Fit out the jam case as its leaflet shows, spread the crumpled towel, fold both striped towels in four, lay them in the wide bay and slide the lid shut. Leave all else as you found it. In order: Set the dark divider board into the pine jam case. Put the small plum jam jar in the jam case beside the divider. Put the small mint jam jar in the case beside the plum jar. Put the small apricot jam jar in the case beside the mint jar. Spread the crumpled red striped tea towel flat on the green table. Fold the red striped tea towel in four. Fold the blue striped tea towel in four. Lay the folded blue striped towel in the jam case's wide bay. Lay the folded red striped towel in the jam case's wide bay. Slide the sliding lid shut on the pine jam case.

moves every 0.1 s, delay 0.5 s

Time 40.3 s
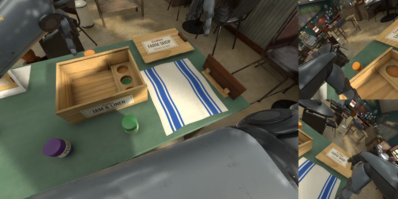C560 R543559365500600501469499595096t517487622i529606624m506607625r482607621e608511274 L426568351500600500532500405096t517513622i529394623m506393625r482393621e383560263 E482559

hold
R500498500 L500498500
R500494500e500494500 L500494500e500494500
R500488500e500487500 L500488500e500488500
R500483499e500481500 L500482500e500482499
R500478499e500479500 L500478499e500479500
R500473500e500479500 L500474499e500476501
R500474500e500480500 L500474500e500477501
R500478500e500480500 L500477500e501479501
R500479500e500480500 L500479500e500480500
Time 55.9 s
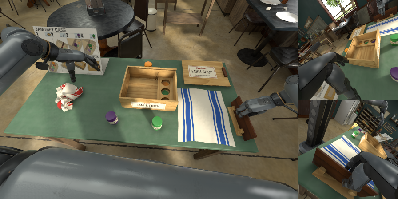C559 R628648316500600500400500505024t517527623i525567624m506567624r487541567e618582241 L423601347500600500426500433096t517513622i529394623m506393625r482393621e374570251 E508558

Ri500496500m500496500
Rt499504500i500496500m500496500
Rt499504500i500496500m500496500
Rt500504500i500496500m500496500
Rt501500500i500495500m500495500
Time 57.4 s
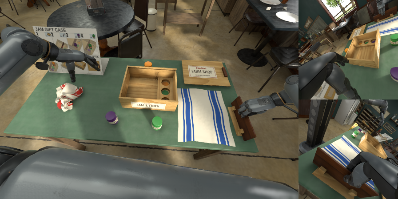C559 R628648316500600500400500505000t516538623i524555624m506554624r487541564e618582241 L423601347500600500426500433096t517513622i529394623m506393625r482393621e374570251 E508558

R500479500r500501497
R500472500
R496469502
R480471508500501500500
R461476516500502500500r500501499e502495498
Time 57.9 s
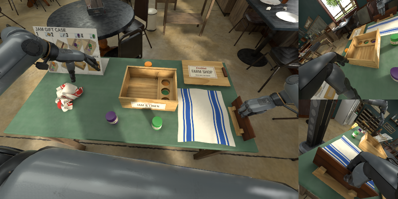C559 R628648316500600500400500505000t517539623i524555624m506554624r487541560e618582241 L423601347500600500426500433096t517513622i529394623m506393625r482393621e374570251 E508558

R448481521500503500500
R442484524500504500500
R440486525500504501500
R441486525500504501500
R442487524500504500500
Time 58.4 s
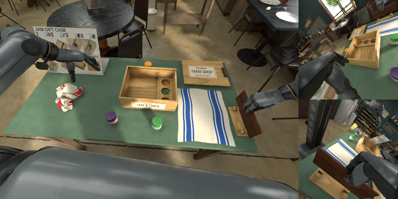C559 R624634318500600500400500505000t517539623i524555624m506554624r487542557e620578238 L423601347500600500426500433096t517513622i529394623m506393625r482393621e374570251 E508558

R442487524500504500500
R441486524501504501500
R441486524501504501500
R442486524500504500500
R442486524500504500500
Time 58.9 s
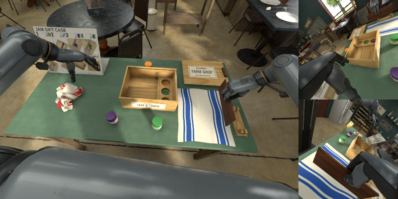C559 R594625330500600500401500512000t517539623i524555624m506554624r486543557e618580243 L423601347500600500426500433096t517513622i529394623m506393625r482393621e374570251 E508558

R441486524501504500500
R442487524501504500500
R442487524501504501500
R441486524501504501500
R442486524500504500500
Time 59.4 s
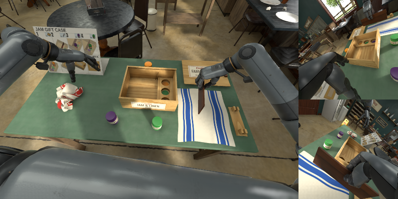C559 R563618343500600499402500519000t517539623i524555624m506554624r486543557e611585258 L423601347500600500426500433096t517513622i529394623m506393625r482393621e374570251 E508558

R444489524500504500500
R451500520501503500500
R463513515501502500500
R481521508501502501500
R495523502
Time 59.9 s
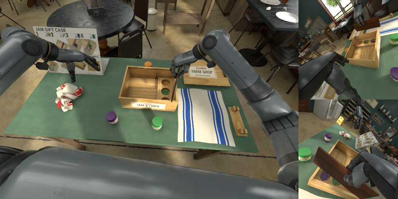C559 R531611356500600499404500526000t517539623i524555624m506554624r486543557e596585278 L423601347500600500426500433096t517513622i529394623m506393625r482393621e374570251 E508558

R503516500
R502506499
hold
hold
Rt504529486i499483492m500485491
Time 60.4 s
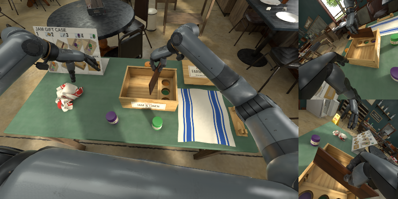C559 R509613366500600499405500531000t517539623i524555624m506554624r486543557e581584289 L423601347500600500426500433096t517513622i529394623m506393625r482393621e374570251 E508558

R502502501500499501500
R504504501501498503500
R503505500501498504500
R502505500
R501505500500499501500
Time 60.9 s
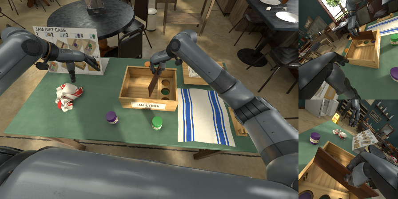C559 R509617366500600500405500532000t517539623i524555624m506554624r486543557e581586288 L423601347500600500426500433096t517513622i529394623m506393625r482393621e374570251 E508558

R501506500500499501500
R500506500
R500505500
R500505499
R500505499500499500500
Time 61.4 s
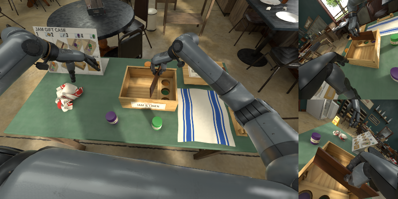C559 R510619366496600501405495529000t516538623i524555624m506554624r486543557e581587287 L423601347500600500426500433096t517513622i529394623m506393625r482393621e374570251 E508558

R500504500500497500500
R500502500500494500500
R500502500500491500500
R500503501500490500500
R500504501500490500500
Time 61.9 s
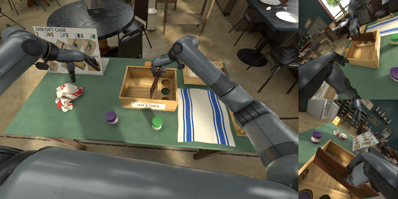C559 R510623366495600501404495529000t516538623i524555624m506554624r486543557e581588286 L423601347500600500426500433096t517513622i529394623m506393625r482393621e374570251 E508558

R500503500500490500500
R500502499500492500500
R500501500500495500500
hold
hold
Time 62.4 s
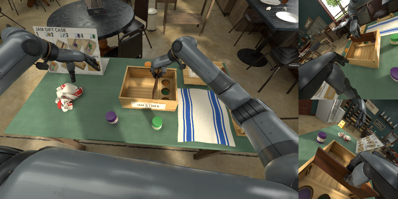C559 R510625366495600500402495517000t516538623i524555624m506554624r486543557e579587288 L423601347500600500426500433096t517513622i529394623m506393625r482393621e374570251 E508558

hold
R500501500t505530485i499484493m500486492
R500502500499500500500
R500504500
R499505500
